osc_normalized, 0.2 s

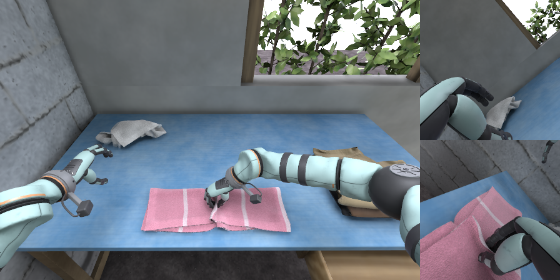R 515 -19 818, 0 0 -100, 0 100 0, 2, tips 14 34 102, 17 49 105, 2 47 105. L 514 273 992, 57 -17 -81, -82 0 -57, 55, tips 12 -5 104, 18 -73 105, 4 -73 105. Base. Head 0 32. Camera 149 1 1378, 78 0 -63, 0 -100 0

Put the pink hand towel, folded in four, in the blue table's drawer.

[0.001, 0.003, 0.021, 0.000, 0.000, 0.000, 1.00, 0.000, 0.000, 0.000, 0.000, 0.000, 0.000, 0.005, -0.012, -0.004, 0.000, 0.000, 0.000, 0.000, 0.000, 0.000, -0.35, 0.000, 0.000, 0.000, 0.000, 0.000, 0.000, 0.000, 0.000, 0.000, 0.000, 0.000, 0.000, 0.000, 0.000]
